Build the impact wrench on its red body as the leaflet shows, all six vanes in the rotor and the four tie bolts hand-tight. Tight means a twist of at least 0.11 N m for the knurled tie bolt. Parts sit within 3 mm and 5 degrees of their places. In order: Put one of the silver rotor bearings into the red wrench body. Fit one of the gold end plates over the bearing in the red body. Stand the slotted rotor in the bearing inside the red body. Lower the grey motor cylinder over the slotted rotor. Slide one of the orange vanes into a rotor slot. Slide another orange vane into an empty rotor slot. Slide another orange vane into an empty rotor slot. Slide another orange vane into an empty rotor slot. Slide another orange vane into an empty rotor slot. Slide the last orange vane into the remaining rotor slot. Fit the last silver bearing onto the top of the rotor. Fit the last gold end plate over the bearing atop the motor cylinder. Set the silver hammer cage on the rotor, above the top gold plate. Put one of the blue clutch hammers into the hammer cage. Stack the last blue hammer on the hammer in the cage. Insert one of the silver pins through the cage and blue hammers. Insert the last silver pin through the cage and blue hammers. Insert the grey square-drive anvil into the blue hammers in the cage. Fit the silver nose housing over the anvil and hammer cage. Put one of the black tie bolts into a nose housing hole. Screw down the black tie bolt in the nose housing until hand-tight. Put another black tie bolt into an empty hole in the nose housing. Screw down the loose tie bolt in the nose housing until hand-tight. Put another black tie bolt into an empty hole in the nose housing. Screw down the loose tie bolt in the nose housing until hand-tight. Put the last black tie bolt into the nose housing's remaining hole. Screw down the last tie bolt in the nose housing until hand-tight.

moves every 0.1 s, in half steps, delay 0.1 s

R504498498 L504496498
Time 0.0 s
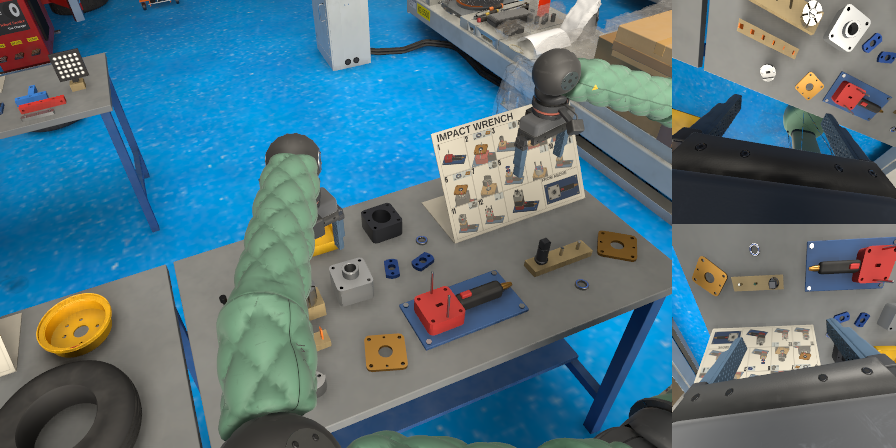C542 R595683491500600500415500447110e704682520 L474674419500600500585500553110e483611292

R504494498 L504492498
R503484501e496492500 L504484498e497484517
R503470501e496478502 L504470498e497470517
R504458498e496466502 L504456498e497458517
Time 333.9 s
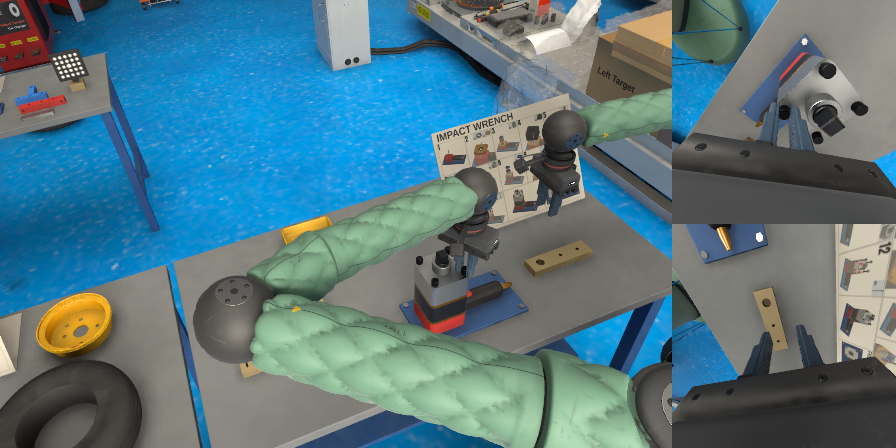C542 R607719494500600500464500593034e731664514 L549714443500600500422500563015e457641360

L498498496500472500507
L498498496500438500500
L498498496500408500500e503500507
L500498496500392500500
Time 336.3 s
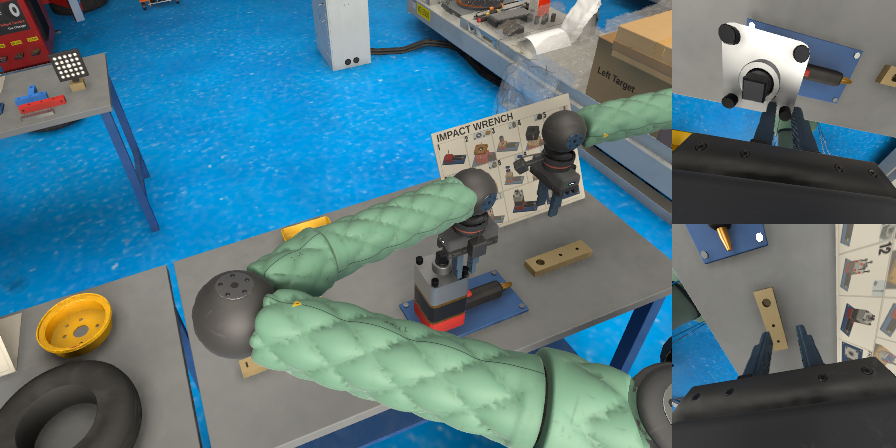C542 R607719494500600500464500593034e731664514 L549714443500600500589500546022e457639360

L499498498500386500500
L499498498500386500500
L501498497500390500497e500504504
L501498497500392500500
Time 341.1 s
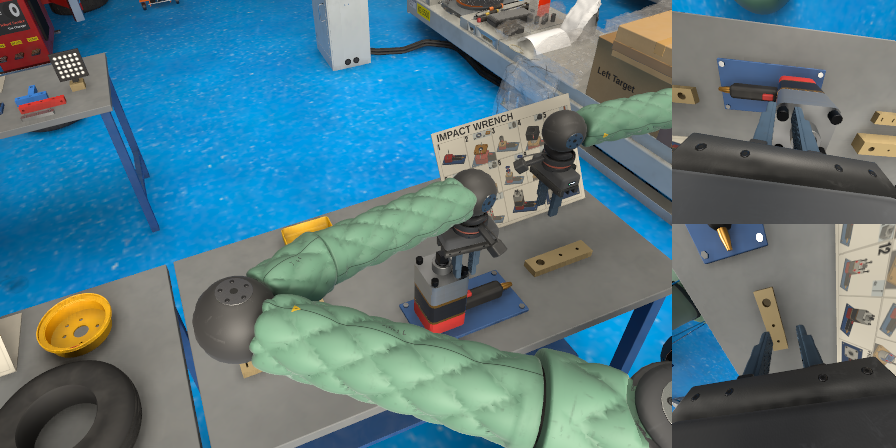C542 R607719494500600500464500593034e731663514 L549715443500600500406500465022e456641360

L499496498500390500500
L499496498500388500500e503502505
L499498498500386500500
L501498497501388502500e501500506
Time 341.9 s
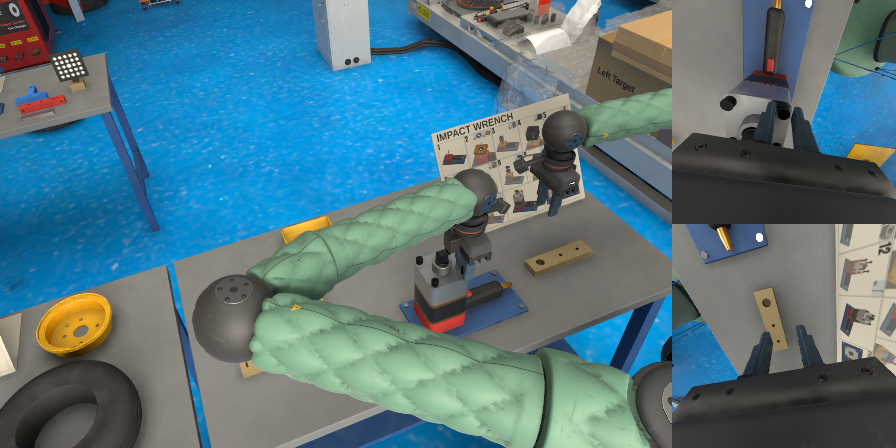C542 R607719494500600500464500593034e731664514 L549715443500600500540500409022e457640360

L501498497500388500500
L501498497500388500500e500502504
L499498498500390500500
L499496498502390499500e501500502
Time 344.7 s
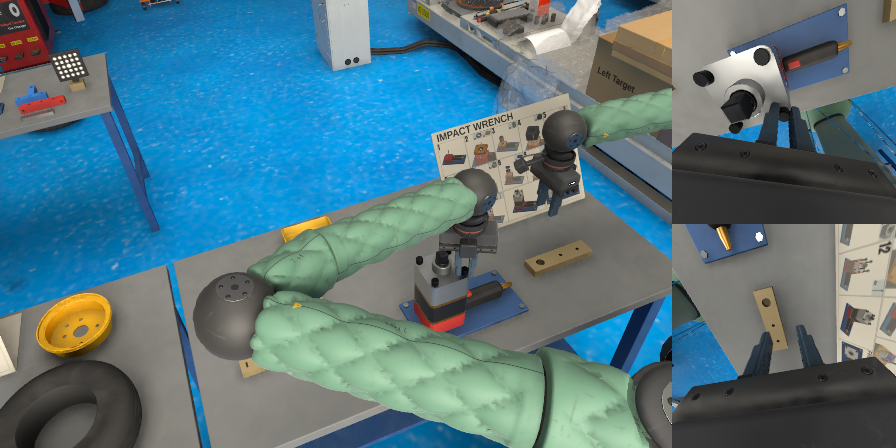C542 R607719494500600500464500593034e731664514 L550715443500600500596500474015e457640360

L497496495501614502500e499504503
L497496495500614500500
L497496495498612501500e499502503
L497496495501612502500
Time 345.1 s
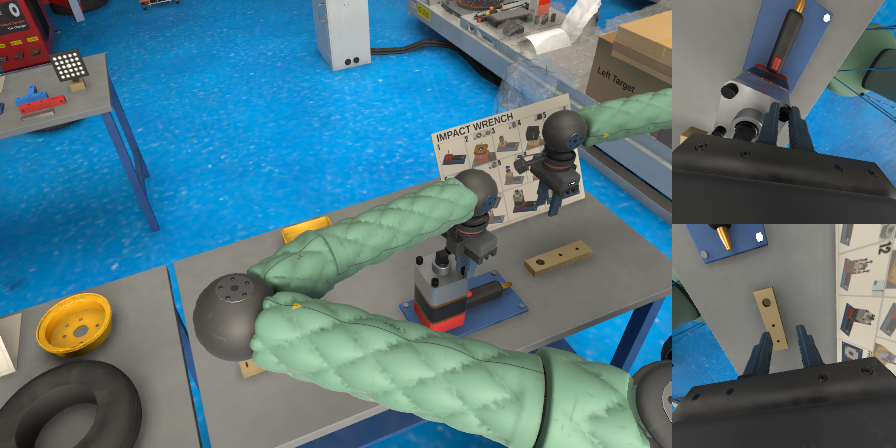C542 R607719494500600500464500593034e731663514 L550715443500600500547500412015e457640360

L497496495501610502500e503502505
L496494495501612502500
L496494495501612502500
L496494497501612502500e503504507
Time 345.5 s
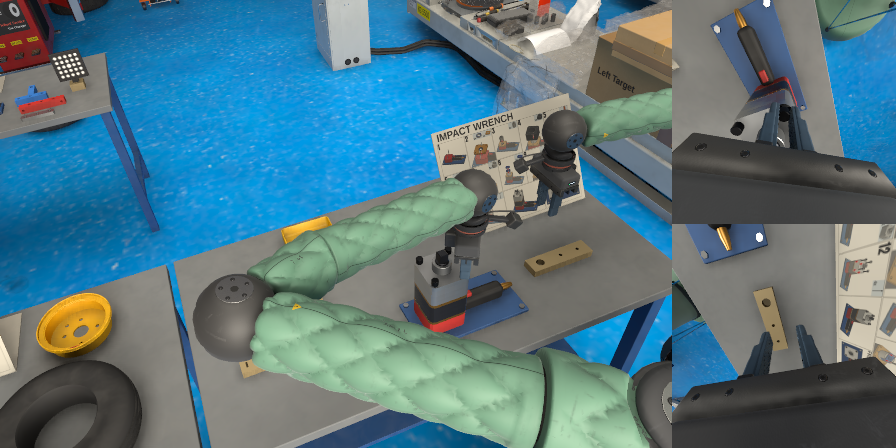C542 R607719494500600500464500593034e731664514 L550715443501600500459500409015e456641359

L496494497501612502500
L496494497501610502500e503502507
L496494497501612502500
L498494496501612502500e499502503
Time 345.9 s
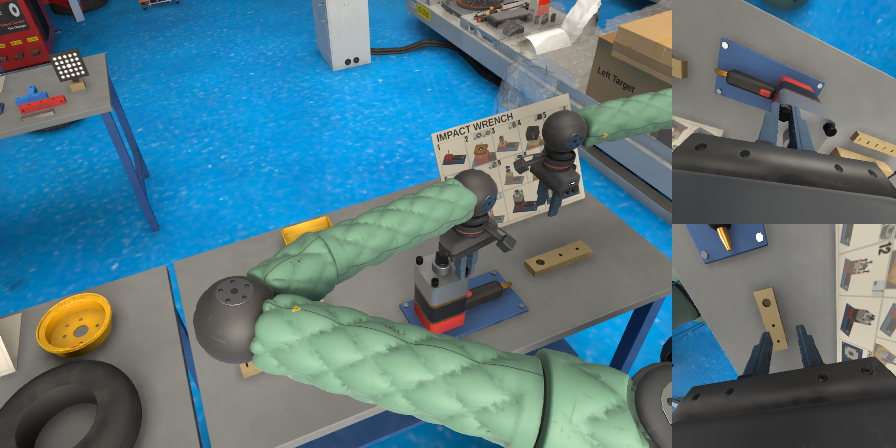C542 R607719494500600500464500593034e731664514 L550715443500600500409500458015e457641360

L499494498501610502500
L499494498500610500500e499502503
L499494498500604500500
L499494498500568500500
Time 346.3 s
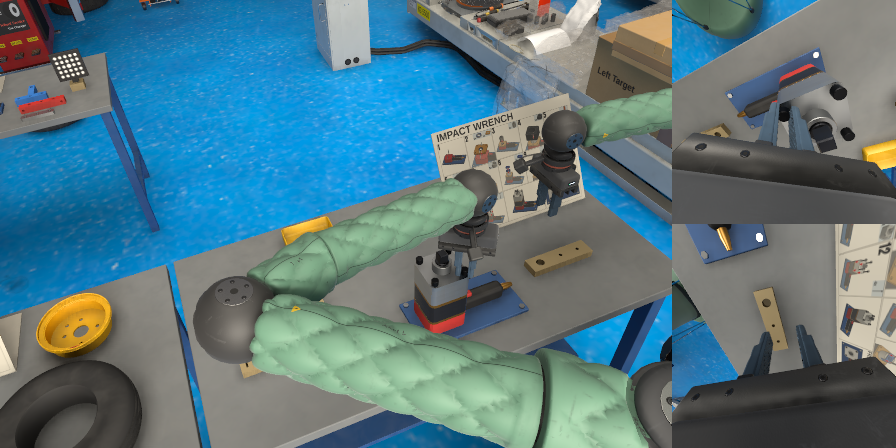C542 R607719494500600500464500593034e731664514 L549715443500600500407500537015e457641360

hold
hold
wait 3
L501492497
L501490497
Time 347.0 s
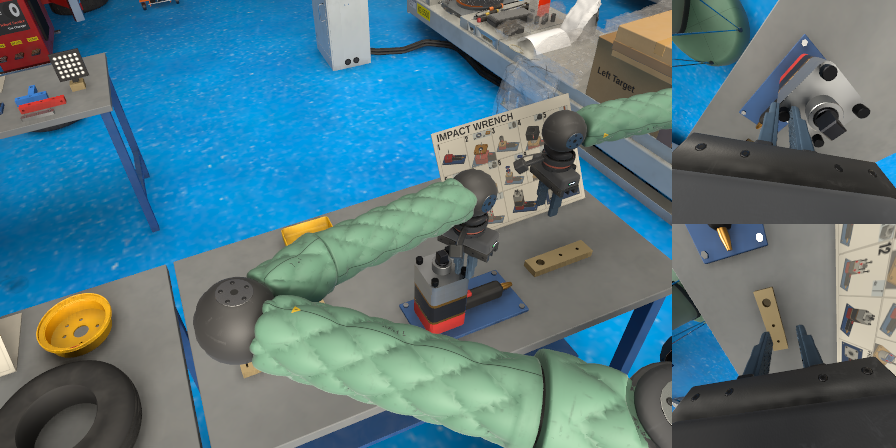C542 R607719494500600500464500593034e731664514 L549715443500600500422500563015e457642360

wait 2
L501492497500490500515
L501494497500472500507e499498503
L501494497500438500500
L501494497500408500500e503498505
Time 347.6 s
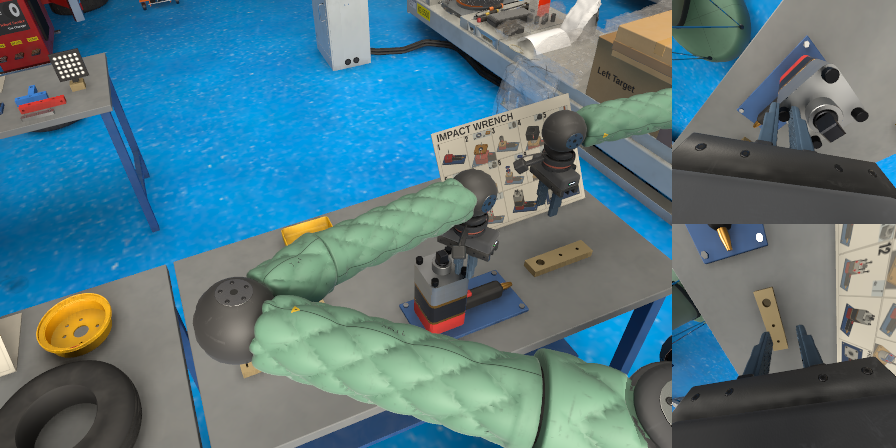C542 R607719494500600500464500593034e731663514 L549715443500600500417500555016e457641360

L499498498500390500500
L499498498500388500500
L499498498500388500500e499502503
L501498497500390500500
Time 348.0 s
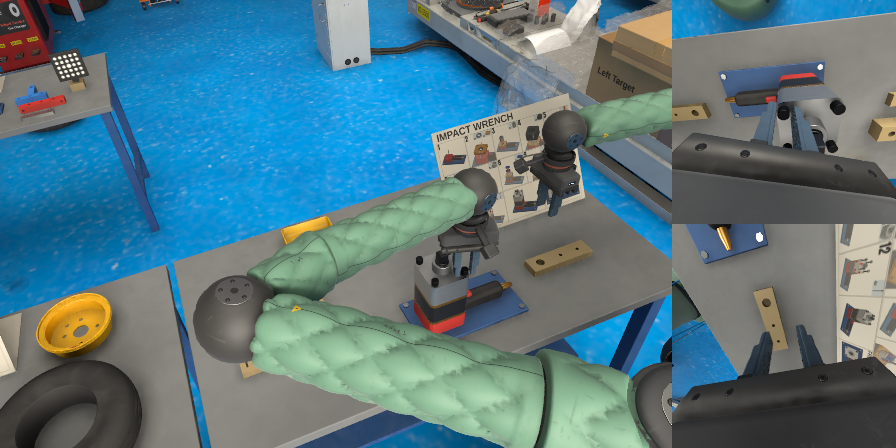C542 R607719494500600500464500593034e731664514 L549714443500600500401500485022e457641360

L501496497500390500500
L501498497500388500500e499502503
L499498498500390500500
L501498497500390500500
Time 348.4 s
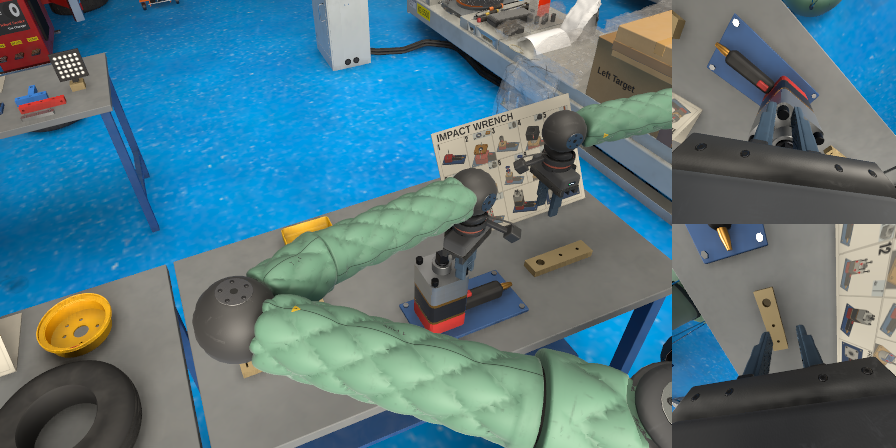C542 R607719494500600500464500593034e731663514 L549715443500600500444500417022e457641360

L501498497500388500500e503502507
L501496497500390500500
L501496497500388500500e503500507
L501498497500390500500
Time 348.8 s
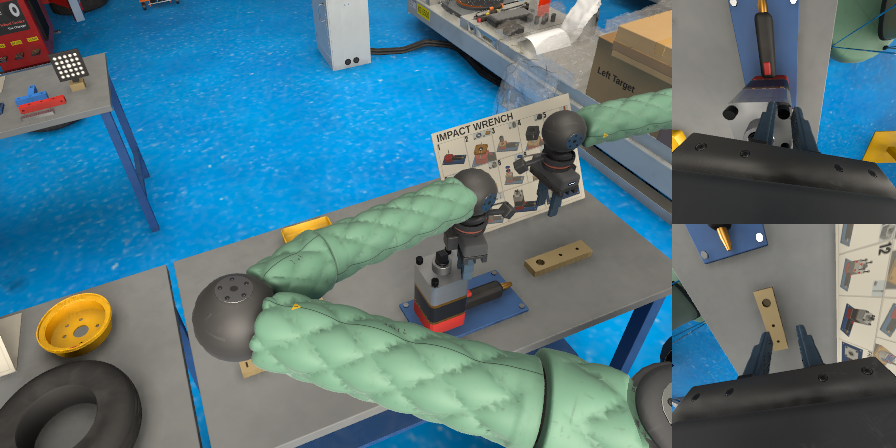C542 R607719494500600500464500593034e731664514 L549714443500600500521500402022e457640360

L499498498500388500500e503500507
L499498498500390500500
L501496497500388500500
L501496497500390500500e499502503
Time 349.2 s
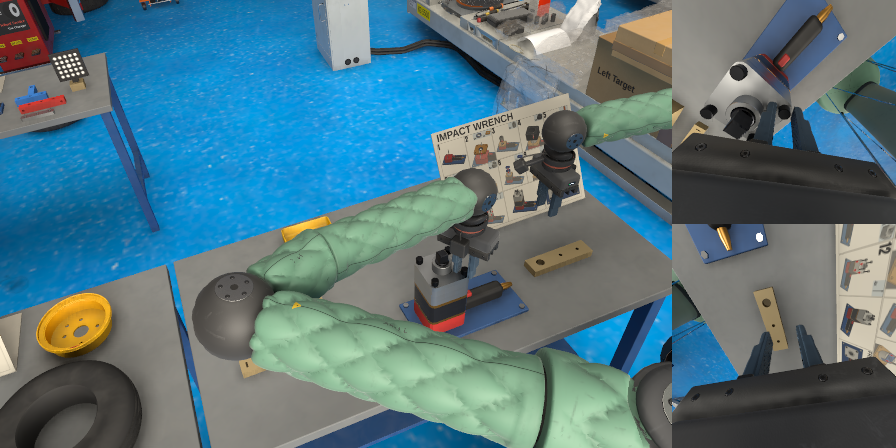C542 R607719494500600500464500593034e731664514 L549714443500600500586500448022e457639360

L501498497500390500500
L501498497500388500500e499498503
L499498498500388500500
L499496498500388500500e498500501
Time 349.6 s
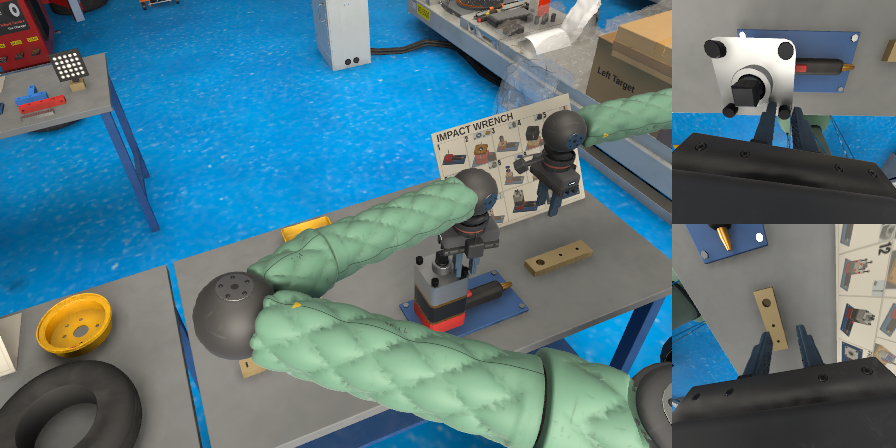C542 R607719494500600500464500593034e731664514 L549715443500600500596500527022e457639360

L501496497502388499500
L501496497502388499500e501498502
L501498497500388500500
L499498498500390500497
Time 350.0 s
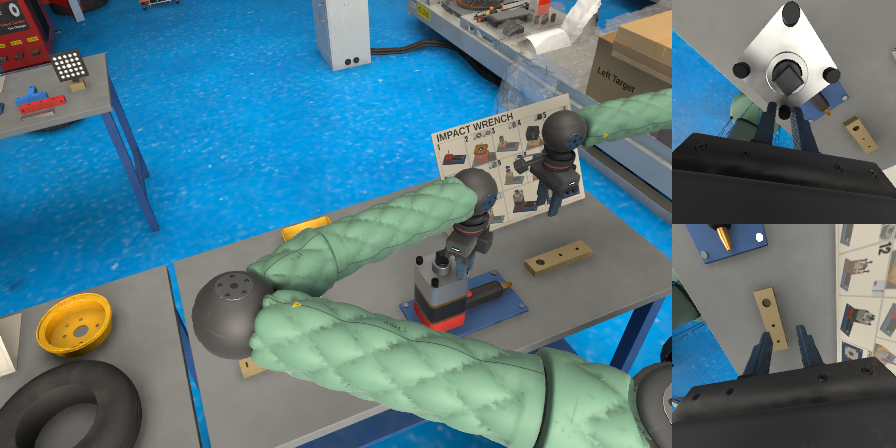C542 R607719494500600500464500593034e731664514 L549714443500600500546500589022e457638360

L501498497500390500500e500504504
L501496497500398500500
L501496497500446500488
L498498496500502500500
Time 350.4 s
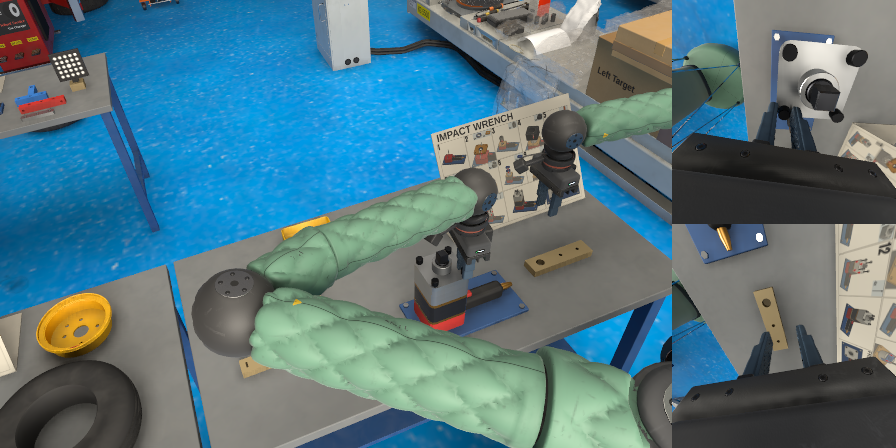C542 R607719494500600500464500593034e731663514 L549714443500600500470500595019e457638360

L500498496500558500500e498504501
L500498496500594500500
L500498496500610500500e499506503
L500498496500612500500
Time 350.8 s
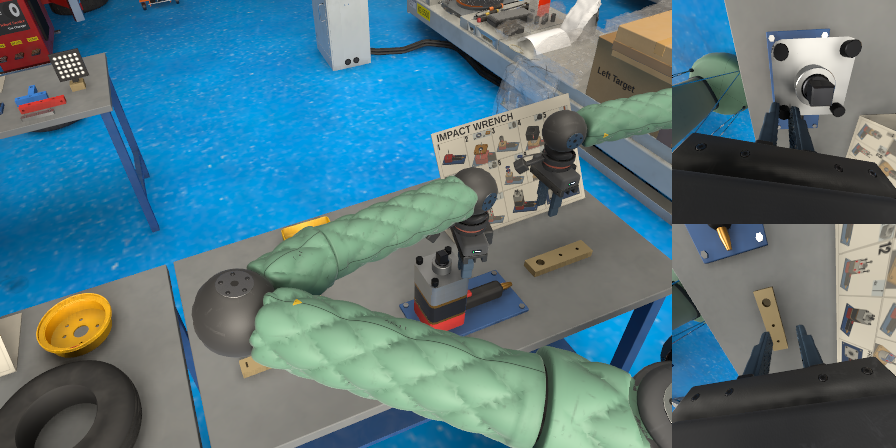C542 R607719494500600500464500593034e731663514 L549714443500600500499500600014e457638360

L500498496500614500500e499508503
L500498496500614500500
L500498496500614500500e499506503
L500498496500612500500
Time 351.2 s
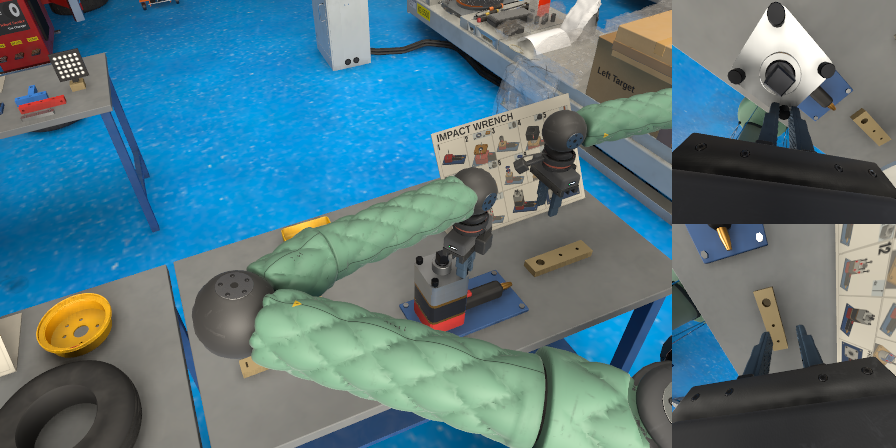C542 R607719494500600500464500593034e731663514 L549714443500600500572500569014e457639360

L500498496500612500500e499504503
L500498496500616500500
L500498496500614500500e499504503
L500498496500614500500
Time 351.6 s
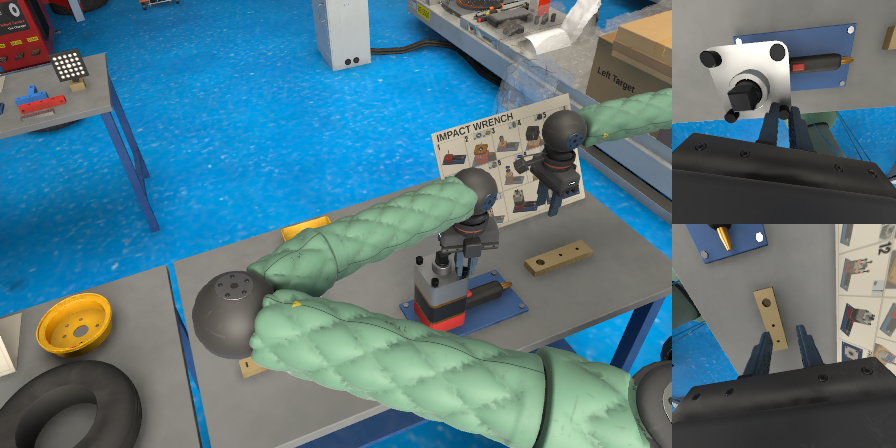C542 R607719494500600500464500593034e731663514 L549714443500600500600500495014e457639360

L497498495500614500500
L497498495500614500500e502506504
L497496495501614502500
L498496496501614502500
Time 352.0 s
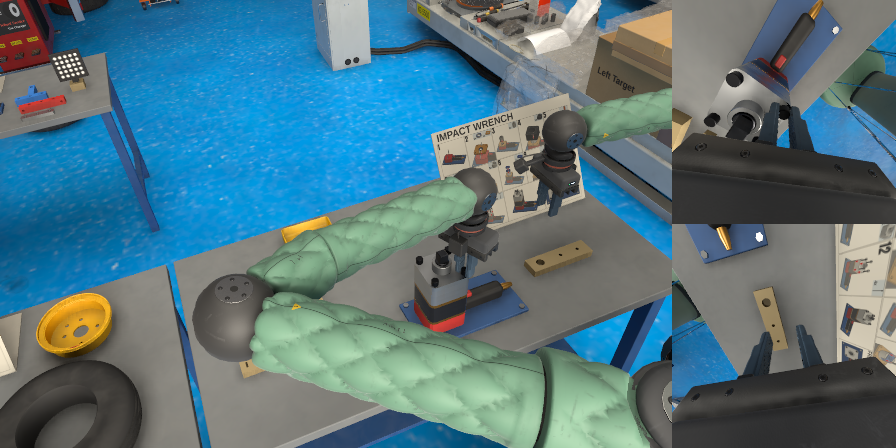C542 R607719494500600500464500593034e731663514 L550714443501600500565500424014e457640360

L498496496501616502500e500508504
L498496496501614502500
L498496496501612502500e503500507
L498496496501614502500
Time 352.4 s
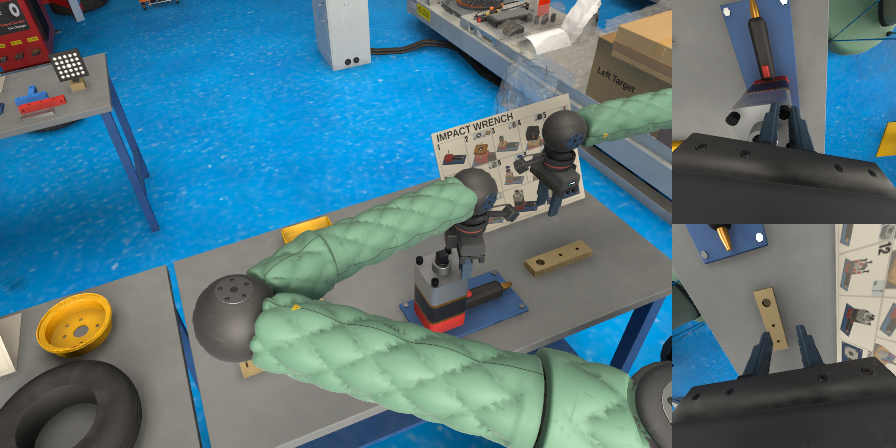C542 R607719494500600500464500593034e731663514 L550714443500600500489500401014e457641360

L498496496500614500500
L498496496500612500500e503504505
L498496496501612502500
L498496496501614502500
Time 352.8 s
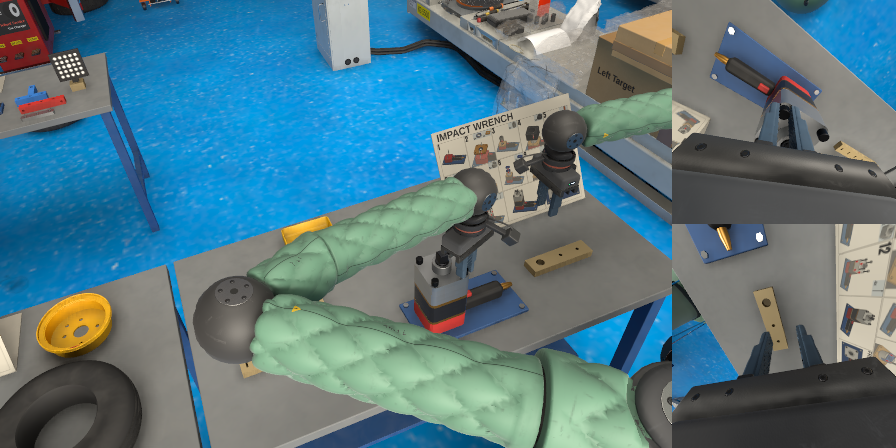C542 R607719494500600500464500593034e731664514 L549714443500600500415500448014e457641360

L498496496500614500500e503504505
L498496496500612500500
L498496496500612500500
L498496496500606500500e499506503
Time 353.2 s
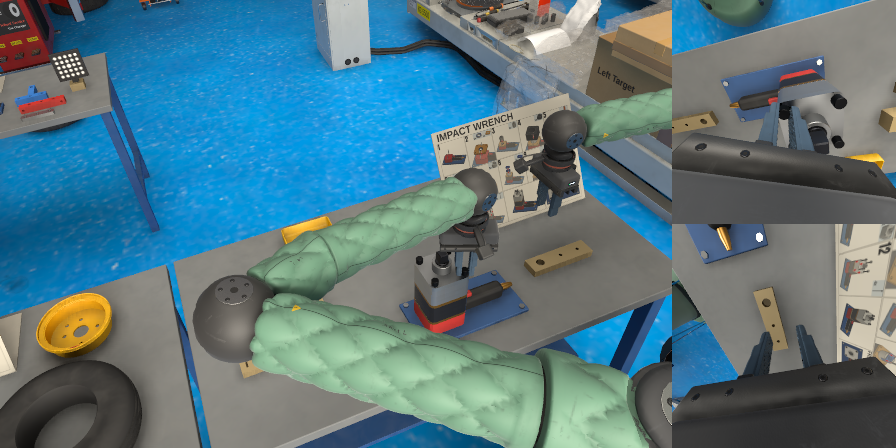C542 R607719494500600500464500593034e731664514 L549714443500600500401500517014e457641360

L498496496500566500500
hold
L498496496500504500500
hold
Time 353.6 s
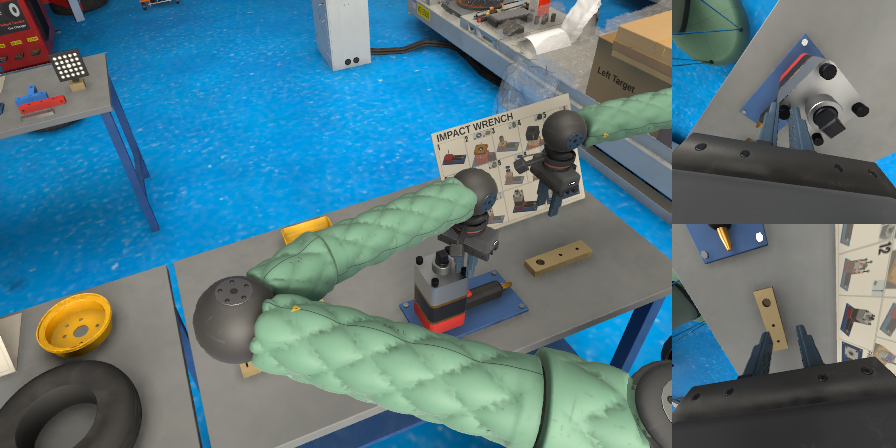C542 R607719494500600500464500593034e731663514 L549714443500600500422500563014e456641360

hold
L498494496500488500514
L498494496500470500508
L498494496500436500500e502498504
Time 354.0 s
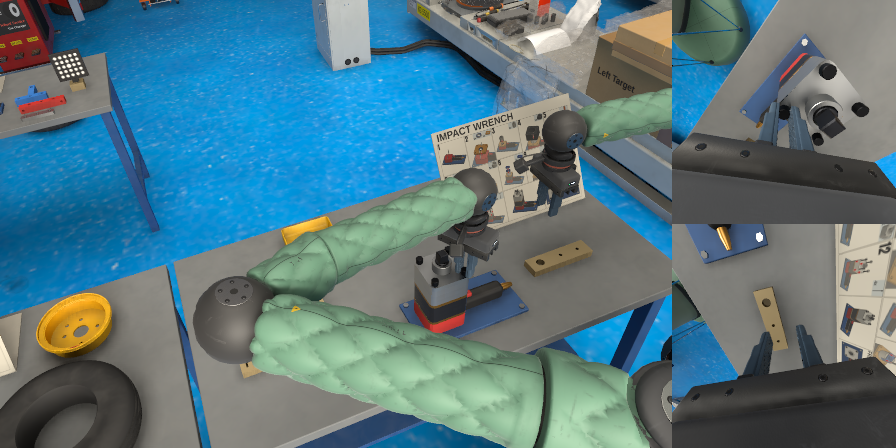C542 R607719494500600500464500593034e731663514 L549714443500600500421500561014e456641360

L501496497500406500500
L501498497500392500500
L501498497500390500500e503502507
L501498497500390500500
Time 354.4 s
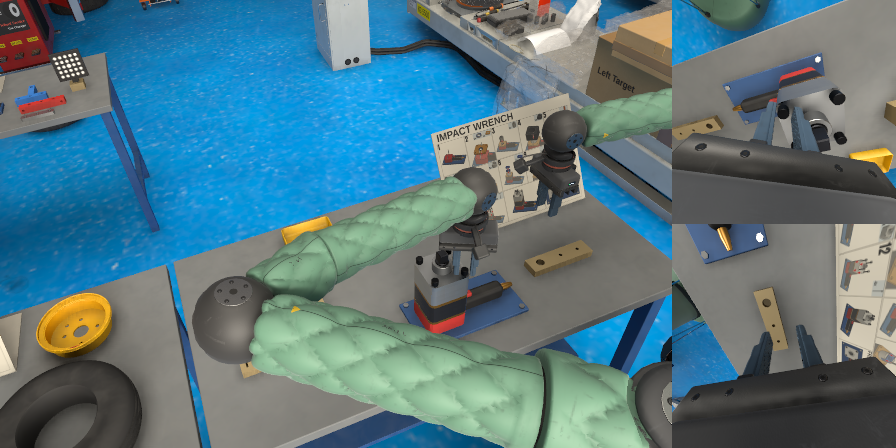C542 R607719494500600500464500593034e731663514 L549714443500600500400500505022e456641359

L501498497500390500500e503500507
L501498497500388500500
L499496498500390500500
L499498498500388500500e503502507
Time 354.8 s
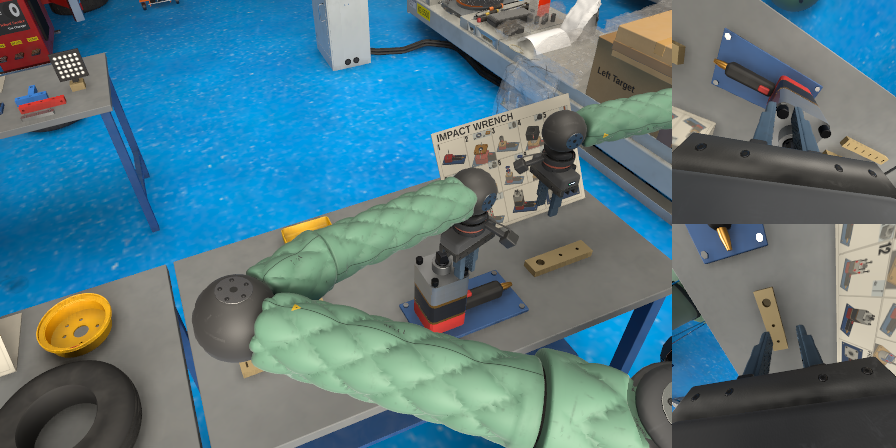C542 R607719494500600500464500593034e731664514 L549714443500600500427500432022e457640360

L501498497500388500500
L501498497500386500500e503500507
L501498497500388500500
L501498497500388500500e500502504
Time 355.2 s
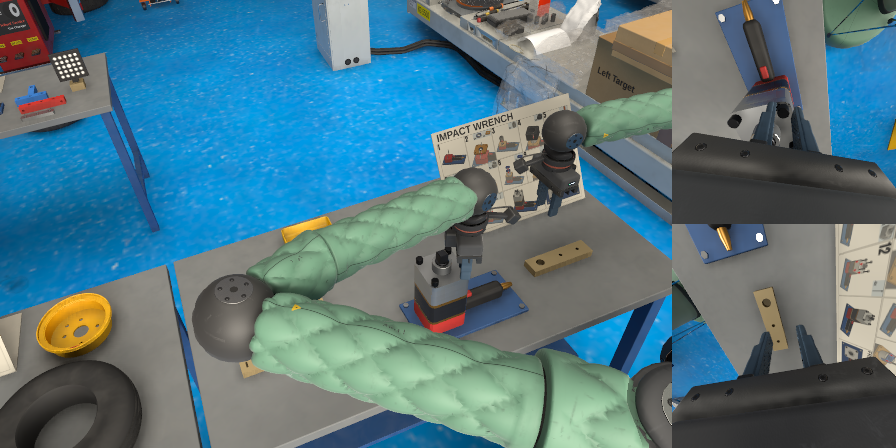C542 R607719494500600500464500593034e731664514 L549714443500600500500500400022e457640360

L501498497500390500500
L499496498500390500500e503500507
L499498498500388500500
L501498497500388500500e499500503
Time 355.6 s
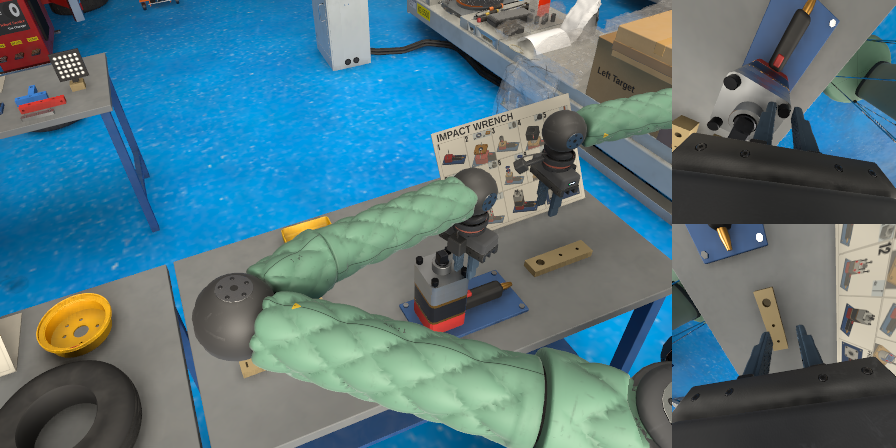C542 R607719494500600500464500593034e731663514 L549714443500600500573500432022e457639360

L501498497500386500500
L501496497500388500500e499500503
L501498497500388500500
L499498498500388500500e503500505
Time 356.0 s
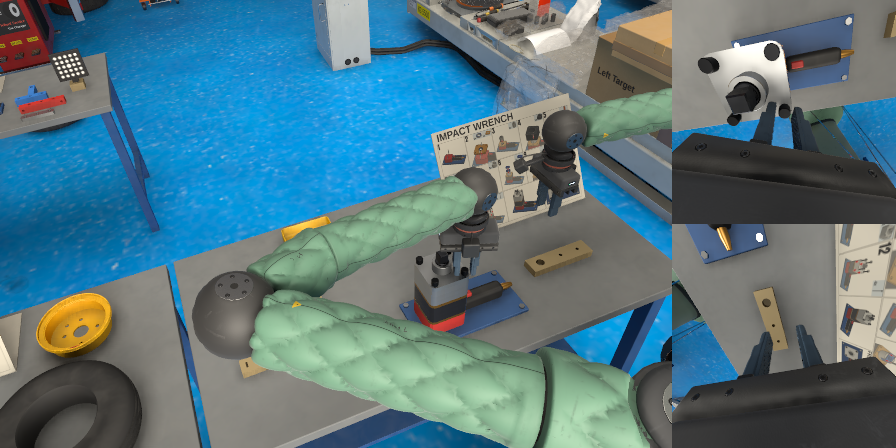C542 R607719494500600500464500593034e731663514 L549714443500600500600500507022e457639360

L499498498502390499500
L501498497502390499500
L501498497500390500500e500500504
L501498497500390500500
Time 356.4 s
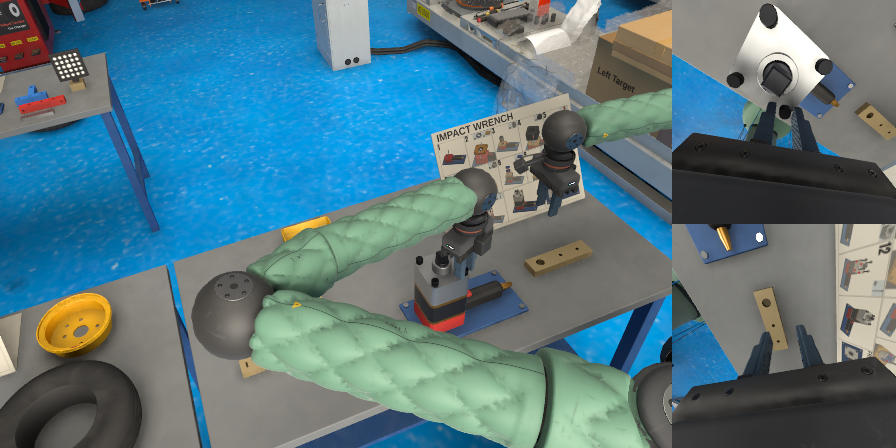C542 R607719494500600500464500593034e731664514 L549714443500600500563500578022e457639359

L501496497500388500496
L501498497500388500500e500502504
L499498498500398500488
hold
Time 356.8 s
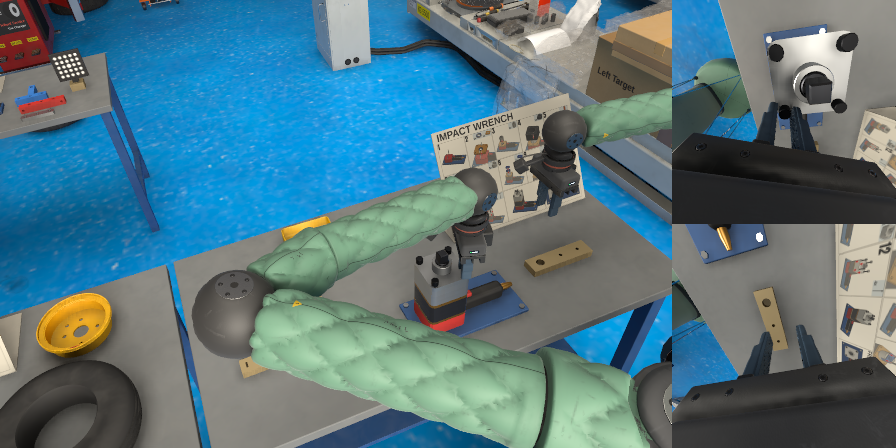C542 R607719494500600500464500593034e731663514 L549714443500600500488500599018e457638360

L500498496500502500500
L500498496500556500500e503502505
L500498496500590500500
L500496496500608500500
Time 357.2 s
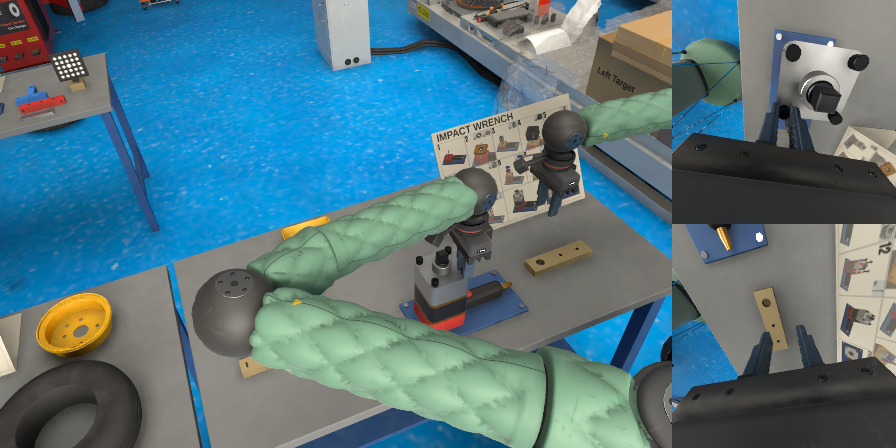C542 R607719494500600500464500593034e731663514 L549714443500600500480500598015e457638360

L500496496500610500500e499506503
L500496496500612500500
L500496496500610500500
L500496496500612500500e499506503
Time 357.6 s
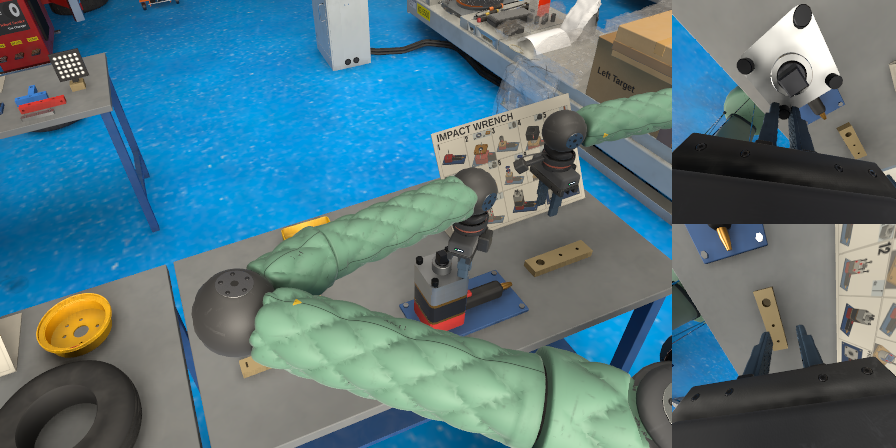C542 R607719494500600500464500593034e731663514 L549714443500600500554500584015e457638360

L500496496500612500500
L500496496500612500500e499506503
L500496496500608500500
L499496494500610500500e502504504
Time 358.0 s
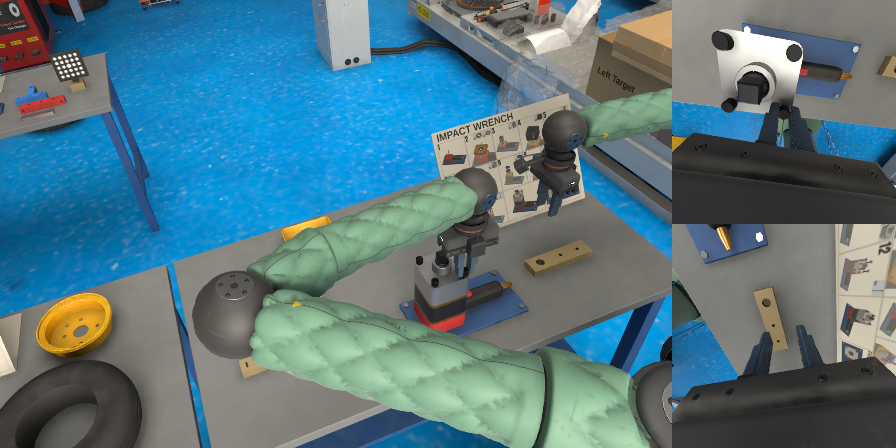C542 R607719494500600500464500593034e731663514 L549714443500600500598500519015e457639360

L499496494500612500500
L499496494500612500500e503504505
L497496495500612500500
L497496495500608500500
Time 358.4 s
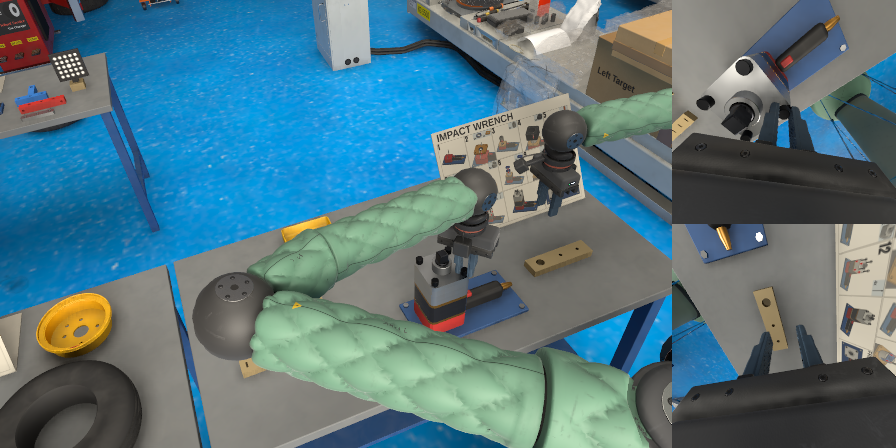C542 R607719494500600500464500593034e731663514 L550714443500600500582500443015e457639360

L497494495501612502500e503504505
L497494495501610502500
L498494496501612502500e500504504
L498494496501612502500
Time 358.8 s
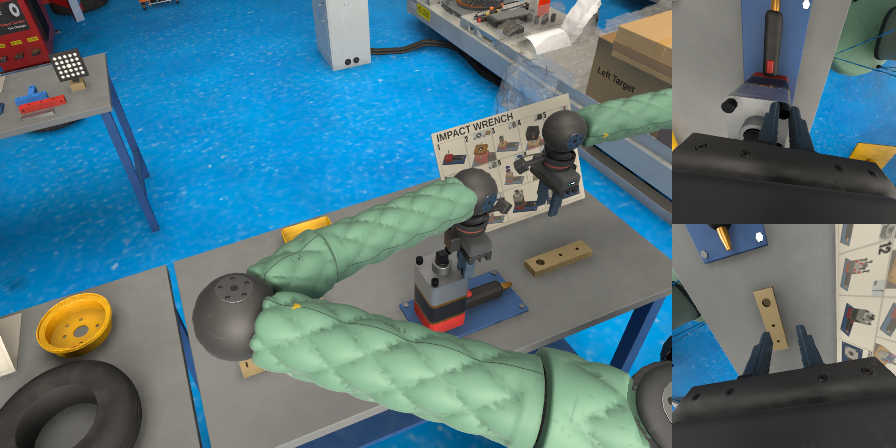C542 R607719494500600500464500593034e731664514 L550714443501600500518500402015e457640359

L498494496501610502500e500504504
L498494496501612502500
L498494496501612502500e503500505
L498494496501610502500
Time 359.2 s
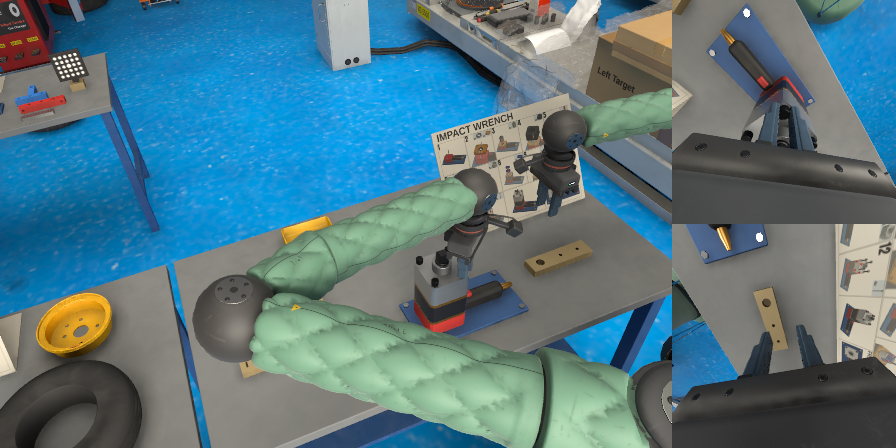C542 R607719494500600500464500593034e731663514 L550714443500600500442500418015e457641360

L498494496500608500500
L498494496500610500500e503506505
L498494496500604500500
L498494496501566502500
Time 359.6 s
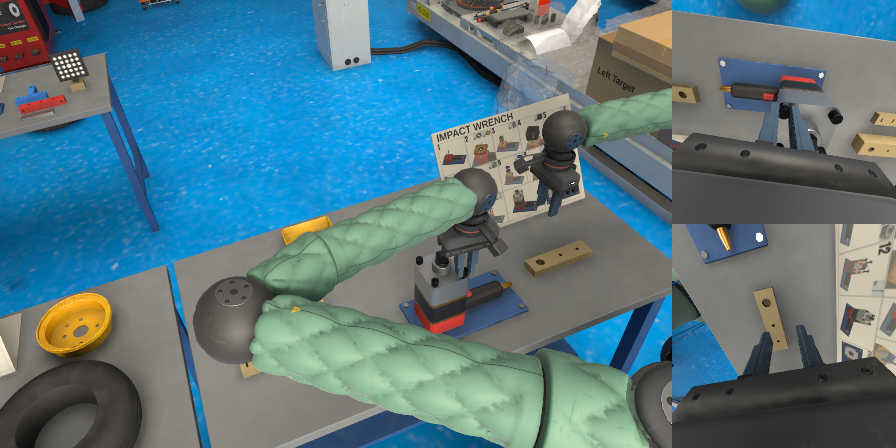C542 R607719494500600500464500593034e731663514 L549714443500600500401500484015e456641360

L499496498501526502500
L499496498
L499496498500500500500
L499496498500506500500
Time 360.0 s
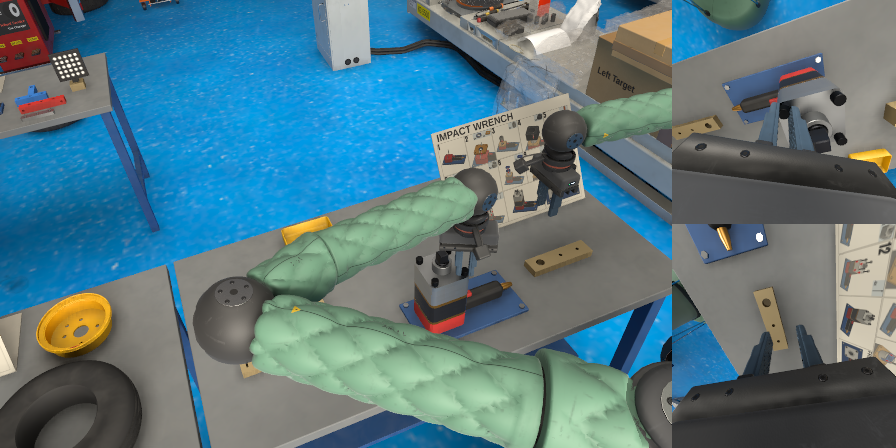C542 R607719494500600500464500593034e731663514 L549714443500600500401500514014e456641360

L499496498500538500500e503496505
L499496498500568500500
L498496496500552500500
L498496496500522500500
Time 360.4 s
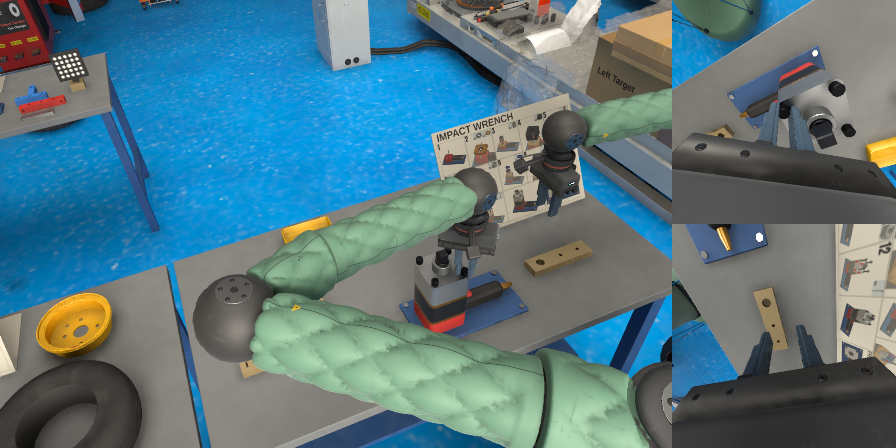C542 R607719494500600500464500593034e731664514 L549714443500600500407500538015e457641360

hold
hold
L499496498501500502514
L499496498501500502509
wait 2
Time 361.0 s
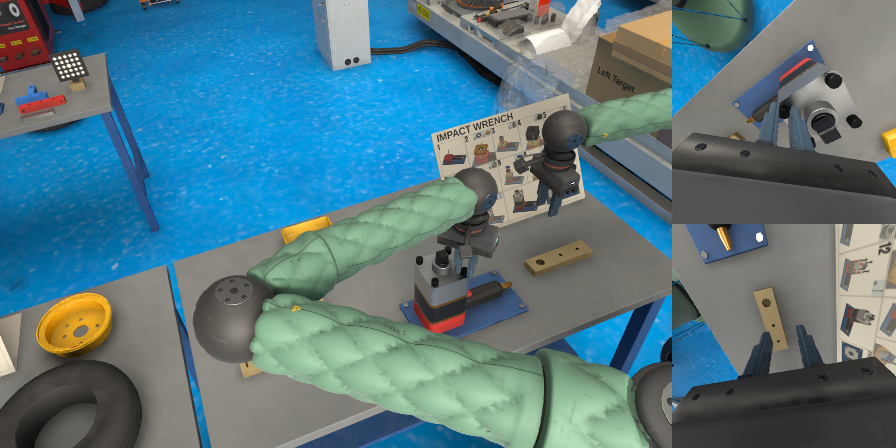C542 R607719494500600500464500593034e731664514 L549714443500600500411500547015e457641360

hold
hold
L501492497
L501472497
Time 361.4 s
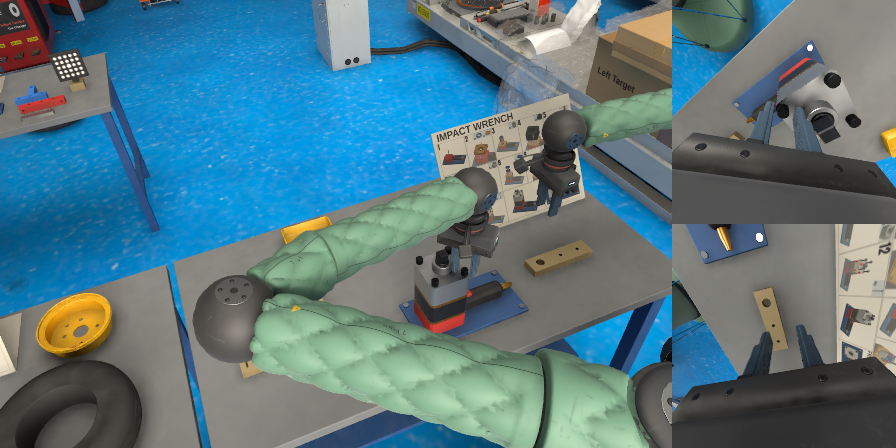C542 R607719494500600500464500593034e731664514 L549714443500600500411500547024e457641360

L501448497
L500436500500492500500
L498438505500484500500e502472499
L496450511499474498500e504474503
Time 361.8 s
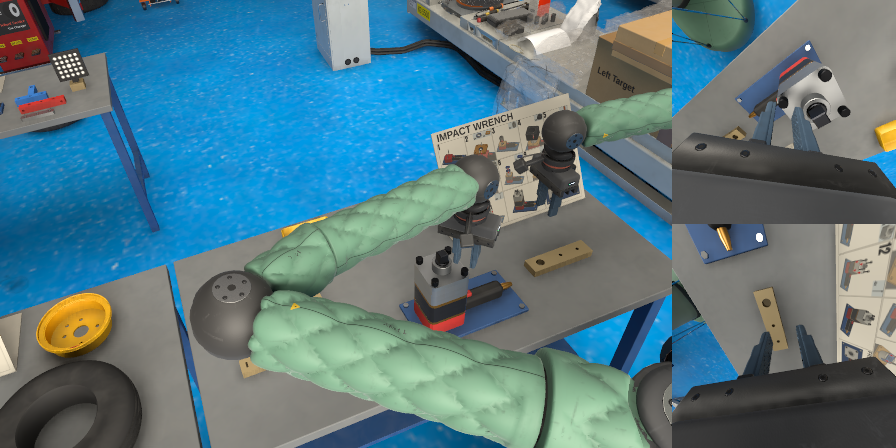C542 R607719494500600500464500593034e731664514 L549705443499600500411499545024e457637359

L494460514500466500500
L493470517500462500500
L493476517500460500500
L493480517500460500500
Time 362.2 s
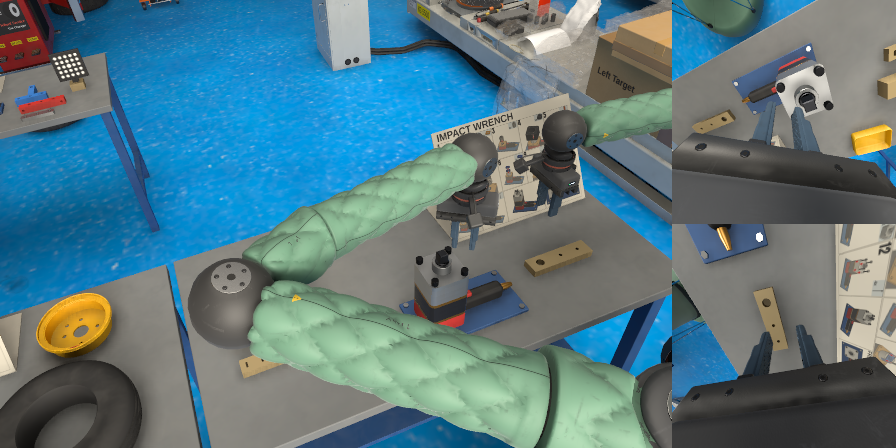C542 R607719494500600500464500593034e731663514 L548697446500600500403500523024e458631359

L492484515500460500500e505492511
L494486514500462500500e505490511
L493488517500460500500e503494512
L493490517500460500500e505498515
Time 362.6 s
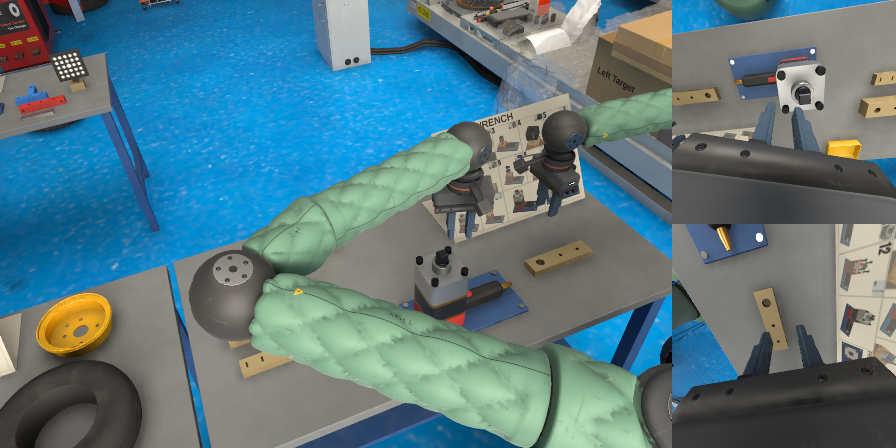C542 R607719494500600500464500593034e731664514 L546694450500600499400500494024e459629360

L493494517501462502500e505498515
L493498517503462501500e504502513
L493504517502460499500e505504515
L493518517500460500500
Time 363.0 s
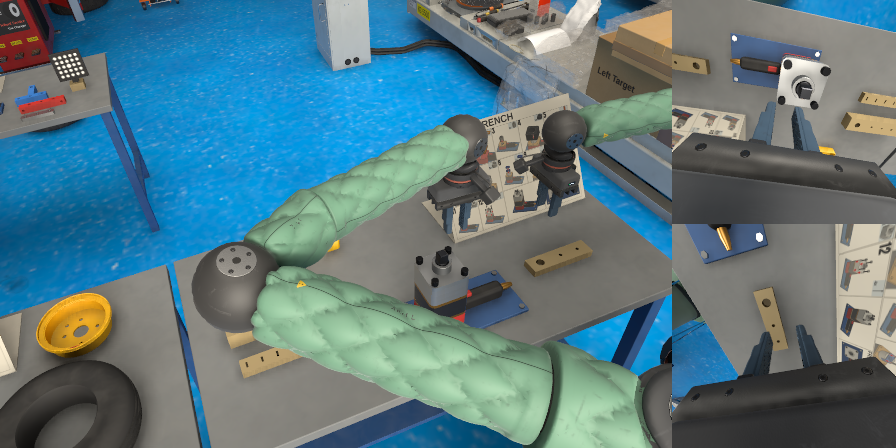C542 R607719494500600500464500593034e731664514 L545693454500600500406500466024e460627362

L494532516500464500500
L494552512500470500500
L495566507500476500500
L497570504500486500500e501536520
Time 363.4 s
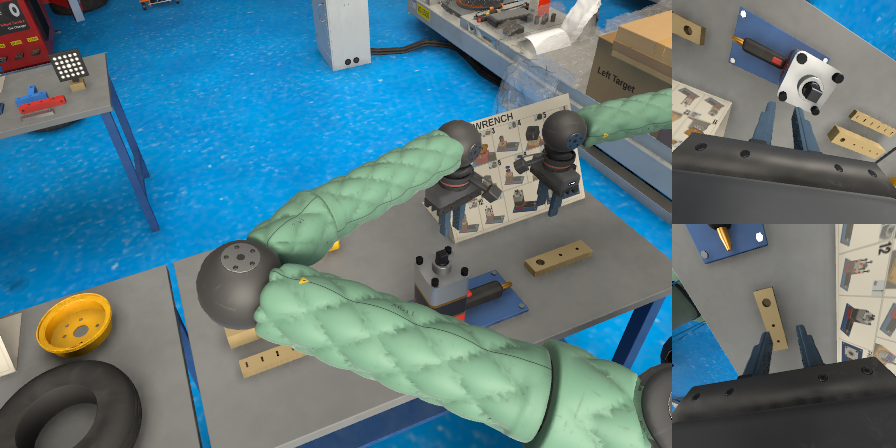C542 R607719494500600500464500593034e731663514 L543700458500600500418500442024e460630365

L500560500e502528517
L501542497
L501522497
L501508497
